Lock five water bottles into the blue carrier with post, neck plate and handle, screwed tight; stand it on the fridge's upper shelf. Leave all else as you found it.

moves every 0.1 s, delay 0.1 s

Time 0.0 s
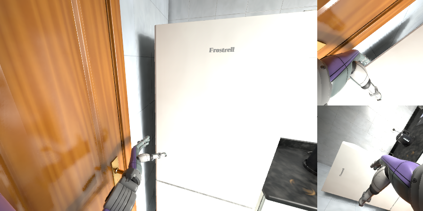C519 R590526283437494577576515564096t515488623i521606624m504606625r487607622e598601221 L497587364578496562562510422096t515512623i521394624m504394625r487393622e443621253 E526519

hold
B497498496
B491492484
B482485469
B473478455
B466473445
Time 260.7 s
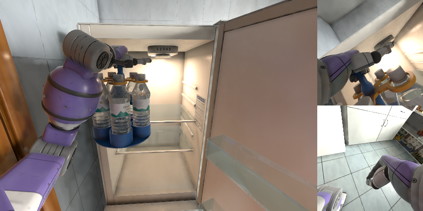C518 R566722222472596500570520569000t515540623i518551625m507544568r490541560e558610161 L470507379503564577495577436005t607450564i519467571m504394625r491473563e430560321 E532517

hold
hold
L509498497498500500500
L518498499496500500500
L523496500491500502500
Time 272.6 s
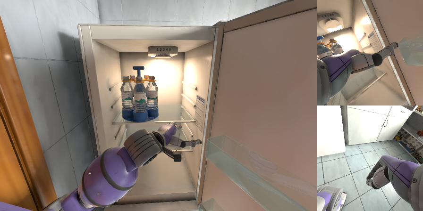C517 R566721222472596501570520569000t514540623i518551625m507544568r490541560e558610162 L517577359533583544476553418074t611460563i524373613m504369618r485372613e440600304 E532517

Le530521484
Le532520483
Le534518483
Le536515483
Le534512484
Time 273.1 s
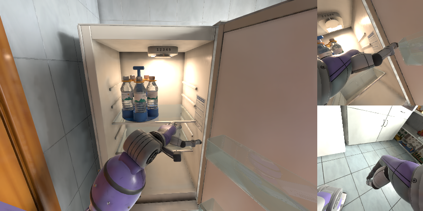C517 R566722222472596501570520569000t514540623i518551625m507544568r490541560e558610162 L517577359534583544476553418074t611460563i524373613m504369618r485372613e454609297 E532517

Le522506490
hold
hold
hold
hold
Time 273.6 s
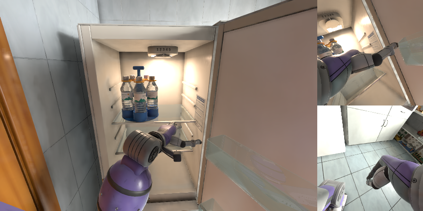C517 R566721222472596501570520569000t514540623i518551625m507544568r490541560e558610162 L517577359533583544476553418074t611460563i524373613m504369618r485372613e463612292 E532517

B497497506
B491491516
B484484528
B477478538
L501498497 B473473547
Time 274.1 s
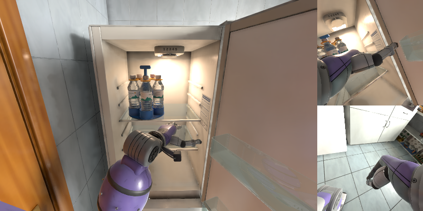C517 R566721222472596500570520569000t514540623i518551625m507544568r490541560e558610161 L517577359533583544476553418074t611460563i524373613m504369618r485372613e463612292 E532517

B469468555
B466465560
B465464562
B465463563
B466463562
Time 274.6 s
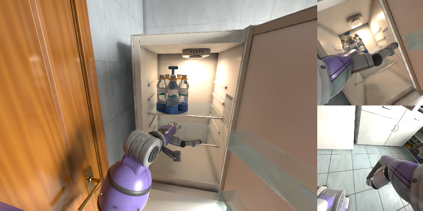C517 R566721222472596501570520569000t514540623i518551625m507544568r490541560e555610163 L517576359534583544476553418074t611460563i524373613m504369618r485372613e465612296 E532517

B468466558
B471471551
B476475544
B480480536
B486486525
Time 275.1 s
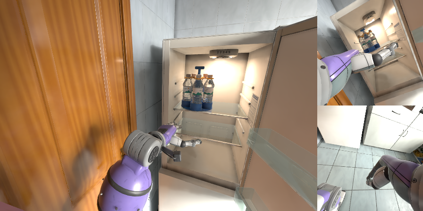C517 R566721223472596501570520569000t514540623i518551625m507544568r490541560e556610163 L517576359534583544476553419074t611460563i524373613m504369618r485372613e464612295 E532517

B492493513
hold
hold
hold
hold
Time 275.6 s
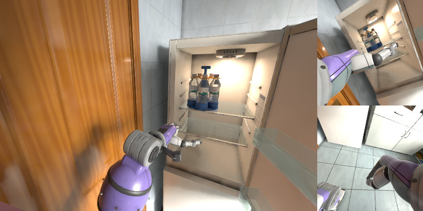C517 R566721222472596500570520569000t514540623i518551625m507544568r490541560e558610161 L517577359533583544476553418074t611460563i524373613m504369618r485372613e463612292 E532517

Rt501504500
hold
hold
Rt501503499i500496499
hold
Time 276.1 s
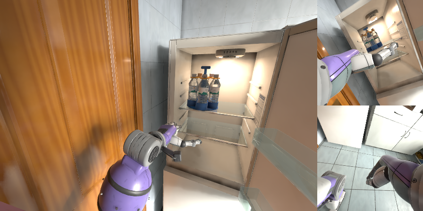C517 R566721222472596501570520569000t514540624i518552626m507544568r490541560e558610161 L517577359533583544476553418074t611460563i524373613m504369618r485372613e463612292 E532517

hold
R514499497499502498500 L502513503498500501500
R529497494498505496500 L504528506496501501500
R546494491496509495500 L506545508493502502500
R557490488495511494500i501497499 L506556508492502502500
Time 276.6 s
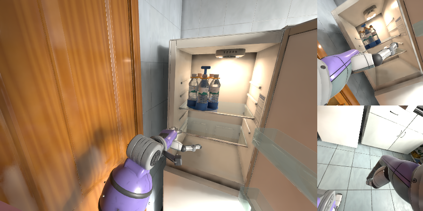C517 R574721221475597500574519565000t514540624i517551625m507544568r490541560e559610161 L518585361533585540475549417074t611460563i524373613m504369618r485372613e462613290 E532517

R563487487495512493500 L504562506491501502500
R564484487496512493500 L501564502491501502500
R563481487497513494500t501503498i500499499e526488498 L499563498491501502500
R562478488497513495500t501503499r500500501e529486499 L497563495492501502500
R561474489498514496500m500500501e529484499 L495563492492500502500
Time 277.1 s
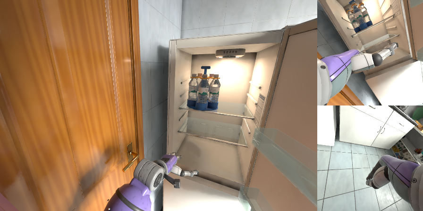C517 R612711213487599497590513542000t514538624i518549625m507544568r490541561e574603160 L519622361530593523470532410074t611460563i524373613m504369618r485372613e456619276 E532517

R559470491499514497500t501504499 L492562489492500502500
R555467495501514499500 L489559486492500501500
R554462499504514502500m500500499 L487559484492499502500e482502484
R549457508508513505500 L485558481492499502500e478500487
R543453517512511507500r500500499 L483557478493499502500e482500485
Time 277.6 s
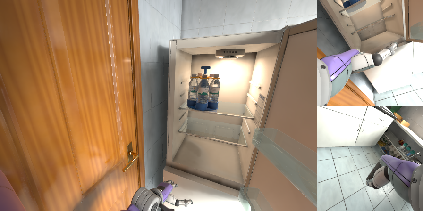C517 R640694212487599503597512520000t514538624i518548625m507544569r490541561e588594160 L514652354527596510470518406074t611460563i524373613m504369618r485372613e450621267 E532517

R531452527516507509500 L482554475493499501500
R521454534519503510500i500501500 L480552474493498501500
R512458537519499509500 L480546474494498502500
R505463536518496507500 L481541475494499502500
R501465535518495506500t500503498e511482505 L481538475494499502500
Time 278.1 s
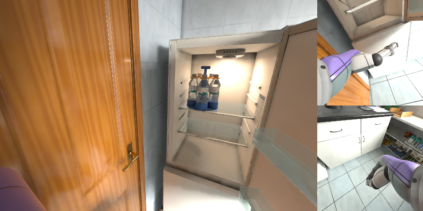C517 R652667232471588537595523520000t514538624i518549625m507544568r490541560e606572164 L503682338524597497472504404074t611460563i524373613m504369618r485372613e442621256 E532517

R499463537519493505500e498501498 L478538472495498502500
R496460539521492504500e489517494 L476538469495498502500
R491458540522490503500 L473540464494498502500
R490454541523488501500t501504499 L472538463494498502500
R488452541524487500500 L470536461494498503500
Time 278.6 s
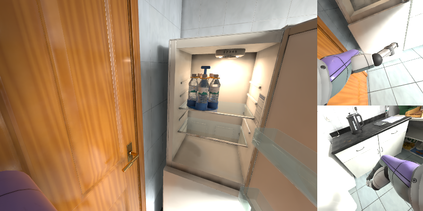C517 R649646251458570558589519541000t514537623i518548625m507544568r490541560e603576162 L491701322521597488476494403074t611460563i524373613m504369618r485372613e438620249 E532517

R487454537523488500500 L468535459494498503500
R488462529519490499500 L466533457494497503500
R491474519514493499500i500502500 L468528460495497503500
R495487510508496499500 L474521467496498502500
L481514476497499502500
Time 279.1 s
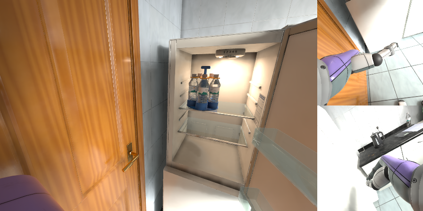C517 R643625267447548570580500560000t514537623i518548625m507544568r490541560e597591168 L473719298517596479481482404074t611460563i524373613m504369618r485372613e433616239 E532517

L490507487
hold
R500500500t500503499i500502500
hold
R497500500
R485500501 L500500500
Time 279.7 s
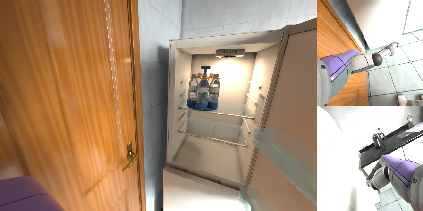C517 R642625267447548570580499560000t514537623i518548625m507544568r490541560e596591167 L470721294515596477482480404074t611460563i524373613m504369618r485372613e432616238 E532517

R473500502499501501500e493493483
R464500503t501503499e492490479
R460500503500501500500e492489479
R458501504500502500500
R455500506t502508497i502494497 L500500501
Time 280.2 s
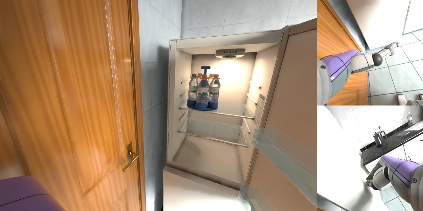C517 R628626268448548571581500559000t513539623i518549625m507544568r490541560e593587159 L470721294515596477482480404074t611460563i524373613m504369618r485372613e432616238 E532517

R455498509500502500500t501502499i501502500m500500498r500501498
R453496513501502501500i500503500m500500499r500500499e540445510
R454496514501501501500e541451523
R460497513500503500500m500500501r500500501e523479521
R459498516500504500500r500500501
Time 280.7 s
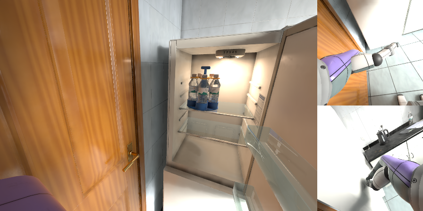C517 R601624274451548573583500556000t514538623i519548625m507544567r490541559e608566162 L470722295515596477482480404074t611460563i524373613m504369618r485372613e432616238 E532517

R454495522500504500500
R453493529501503501500
R455491536502503502500
R456489542503503502500t503512496i502491495m500500501
R460488545504503502500t503519492i503485491m500500498r500500498
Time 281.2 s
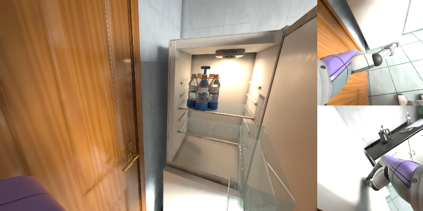C517 R577620290456545578587501549000t513538622i519548625m507544568r490541560e604588175 L470721295515596477482480404074t611460563i524373613m504369618r485372613e432616239 E532517

R466486547505503502500t501510496i500495496m500500497r500501497
R472484548505504502500t502500500i499505501
R479482549505504503500t503498501i502504501m500501498
R485480551505504503500t502497501m499500500r500500501
R489478552505504502500m500500502r500499502
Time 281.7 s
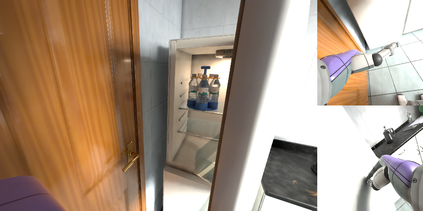C517 R561612316459536584590501543000t513540622i519551625m507545565r490542557e592607203 L470721295515596477482480404074t611460563i524373613m504369618r485372613e432616238 E532517

R491478552505504502500t503511496i502488495m500499503
R493479550505504502500t504523490i504476488m500500501
R495478549505504502500t506531484i504469481m500500499r500501499
R498478547505504502500t506529485i503472482m500500497r500501498
R502479543505504502500t510526487i506476484m500500497r500501498
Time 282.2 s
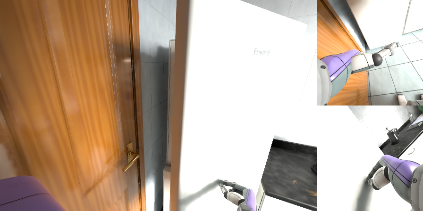C517 R557599344464526590593501537000t509551617i520536618m506544566r490542559e581608230 L470721295515596477482480404074t611460563i524373613m504369618r485372613e432616238 E532517

R506479540505504502500t508518491i503488492m500501498r500501498
R508480538505504501500t509516492m500500498
R509480537504504501500t508514494i502491495
R509480536504504501500t509514493i503489493
R509480535505503501500t508515492i503487491
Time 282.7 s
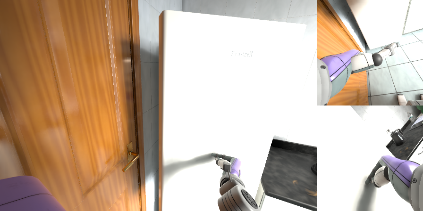C517 R560589364469518593595500531000t510556616i520533617m506546564r490543556e575603245 L470721295515596477482480404074t611460563i524373613m504369618r485372613e432616238 E532517

R510482534504503502500t508516492i503486490
R511483531503503501500
R511485528503503501500e495478523
R512488525503502501500e502475520
R514488523502502501500t508511494i502492495e504473519
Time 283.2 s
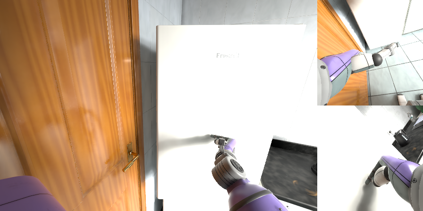C517 R565579382474511596596501527000t509556617i520532617m506546564r490543556e570593259 L470721295515596477482480404074t611460563i524373613m504369618r485372613e432616238 E532517

R514489519502502500500t507506497i501498499m500500497r499501498e503474516
R513491518502502500500t507499500i501504502e501475514
R513492517t506495502i500507504r500501498e499476514
R512493515501501501500t505489505i499514506m500501498r500501498e498478512
R508494510t504488505i499513505m500499501r500499501e498482509
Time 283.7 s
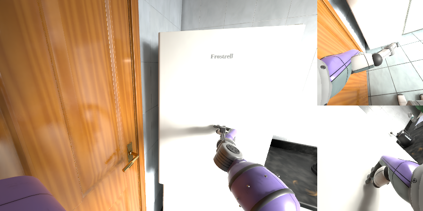C517 R572573393476506597597500524000t510554617i520536620m506546562r489544555e570578268 L470721295515596477482480404074t611460563i524373613m504369618r485372613e432616238 E532517

R504497505500501500500t504490505i499509503m500498503r500498503e499491505
Ri500507502m500498505r500498505e500498501
Rm500499504
Rt504494502i500508502m500500504r500499503
R501500500t504494502i501509503m500500503r500499503
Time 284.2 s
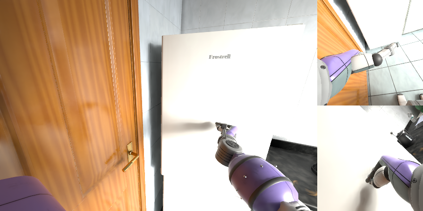C517 R574571396477506597597501523000t508547621i519541622m506544566r490542558e570574271 L470721295516596477482480404074t611460563i524373613m504369618r485372613e432616238 E532517

Rm500500503
R501500500t503495502i501508502
Rm500499500
Ri501507502m500500499
Rr500500499
hold
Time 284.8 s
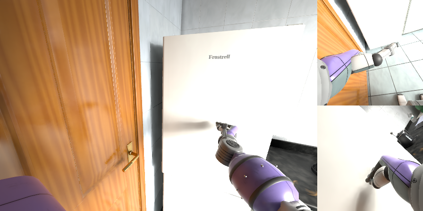C517 R574571396477506597597501523000t509546621i520542622m506544568r490541561e570574271 L470721295515596477482480404074t611460563i524373613m504369618r485372613e432616238 E532517

hold
R501500502i502508502
R502500504
R502500505e497491505
R502500505t502496501e497489505
R503500505e496490505
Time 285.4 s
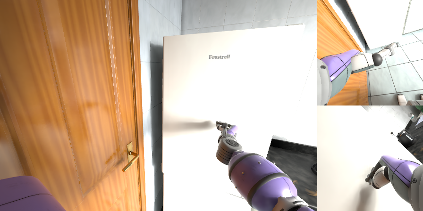C517 R575571398477506597597501523000t509545621i521543623m506544568r490541560e569572272 L470721295515596477482480404074t611460563i524373613m504369618r485372613e432616238 E532517

R503501505e495491505
R503500505e494491505
R502499505e493491505
R502500506e491491506
R502501506500500500500e489490507
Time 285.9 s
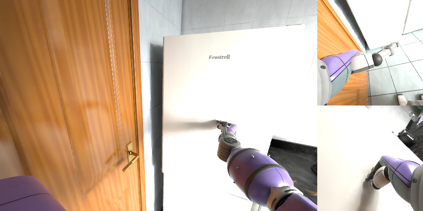C517 R577572401477506597597501523000t509544621i521543623m506544568r490541560e566567275 L470722295515596477482480404074t611460563i524373613m504369618r485372613e432616239 E532517

R502500506e485488507
R503499505e480487508
R503499504e477487507
Re475487507
Re482492505
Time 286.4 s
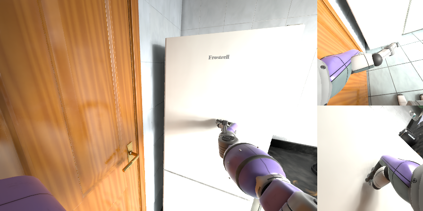C517 R578571403477505597597501523000t509544621i521543623m506544568r490541560e557560278 L470722295516596477482480404074t611460563i524373613m504369618r485372613e432616238 E532517

hold
hold
R495506499e522515493
R496503493t501488503i500515504m500500501r500500501e543531485
R502499487t498465505i499536506m500500503r500500503e539531482
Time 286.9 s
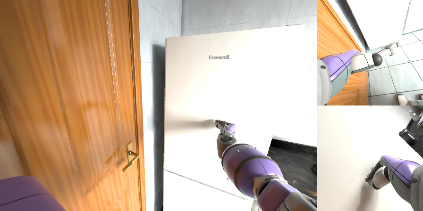C517 R576573403477506597597501523000t509543621i521544623m506544568r490541560e556561278 L470721295516596477482480404074t611460563i524373613m504369618r485372613e432616238 E532517

R503494486t500451502i500556501m500500505r500499505e525523485
R498498489t503455497m500500505
R498501490i500539494r500500503
R501504483t504489497i499533490
R501508469i497527490
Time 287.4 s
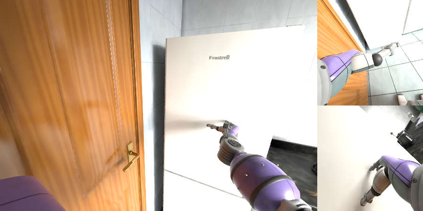C517 R576572394478506597597501522072t512487622i520604625m506544574r490540566e573575269 L470722295516596477481480404074t611460563i524373613m504369618r485372613e432616239 E532517

R500513456i495507496
R502518447t501500501i497497501
R505524444i499492504e531531452
R507525446e527525451
R507526446i500497501e523523450
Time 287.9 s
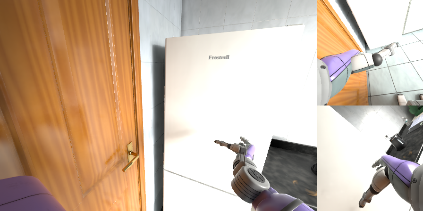C517 R579582367478506597597501522074t514486622i516606624m506544574r490540566e589592246 L470721295516596477482480404074t611460563i524373613m504369618r485372613e432616239 E532517

R507525447t501501501i499499500e519519450
R507523452
R505515465
R503512477
R501506490
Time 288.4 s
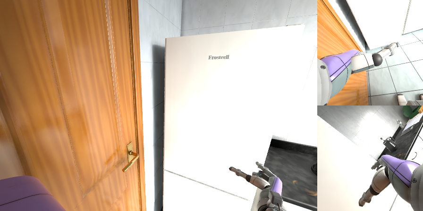C517 R582592345477506597597501523070t515488623i515602625m506544574r490540566e596599225 L470721295516596477482480404074t611460563i524373613m504369618r485372613e432616239 E532517

hold
hold
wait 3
R499500500
hold
hold
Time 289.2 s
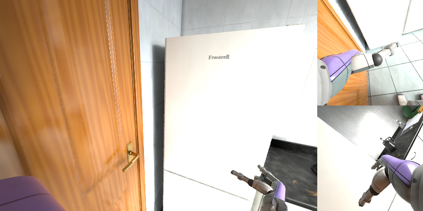C517 R582592344477505597597501523070t515488623i515602625m506544574r490540566e596599224 L470721295515596477482480404074t611460563i524373613m504369618r485372613e432616238 E532517

hold
hold
hold
hold
hold
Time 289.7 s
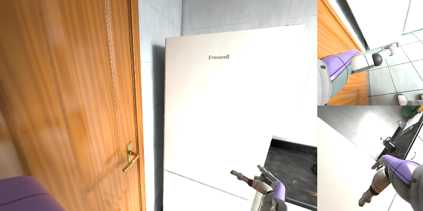C517 R582592344477505597597501523070t515488623i515602625m506544574r490540566e596599224 L470721295516596477482480404074t611460563i524373613m504369618r485372613e432616238 E532517

hold
hold
hold
hold
hold
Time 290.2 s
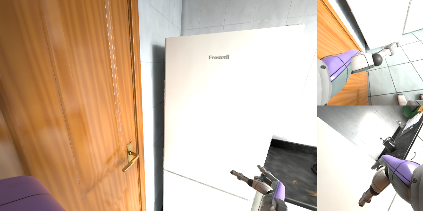C517 R582592344477505597597501523070t515488623i515602625m506544574r490540566e596599224 L470721295516596477482480404074t611460563i524373613m504369618r485372613e432616238 E532517

done
